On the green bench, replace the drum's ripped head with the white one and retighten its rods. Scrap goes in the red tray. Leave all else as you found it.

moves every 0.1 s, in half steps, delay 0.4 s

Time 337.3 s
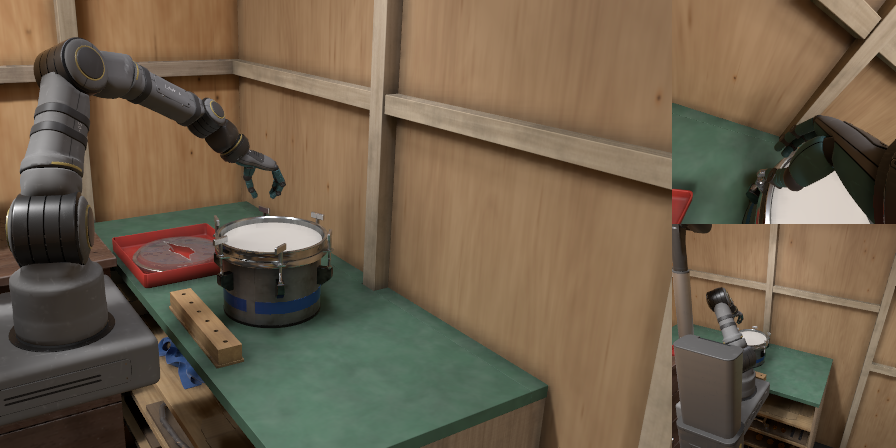C518 R464602604502596527599495514025t513521605i520557606m505558605e397531525

R502502501500538500500t500507498i500496499m500496499
R502500501500542500500t501513496i499493498m499493497
R502500501500544500500t502516494i499492497m499491496
R503500499500544500500t504513496i499495499
R503500497500544500500t505509497i500500501m500493497
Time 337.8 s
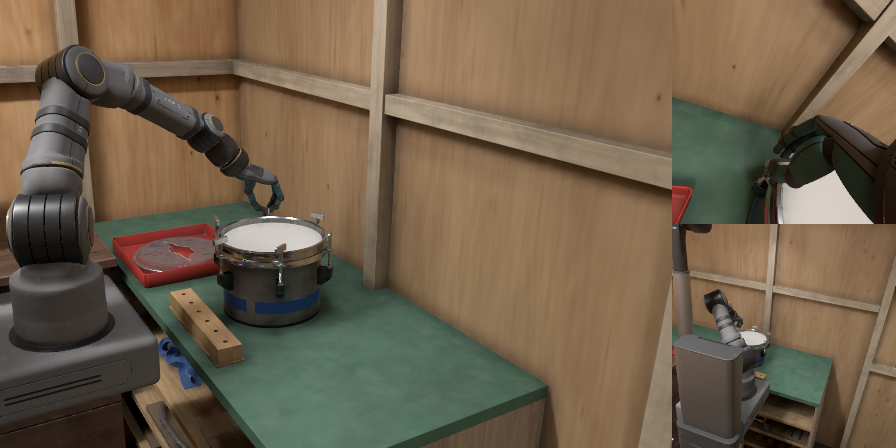C518 R464608604504596526600495505014t513526604i520552605m506555605e395535529

R503500497500542500500t506506499i500503501m499494498
R503500497500532500500t507504500i501504501m499494498
Rt507502500m498495498
Rt505503500i501504501m499495499
Rt505502500
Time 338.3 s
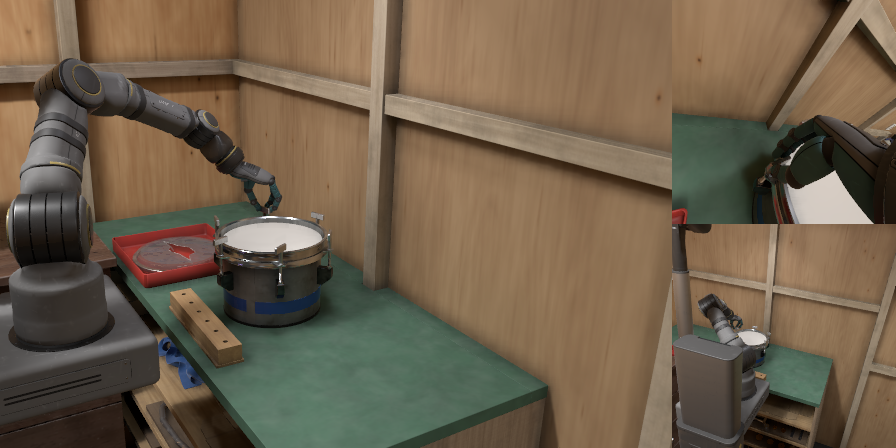C518 R464608604511596524597495476010t509528603i519546604m506556605e392541534

Ri500503501m499496499
Rt506501500
R501502496499510502500
R503502497499522502500t505501501i500501500
R503502497499536502500
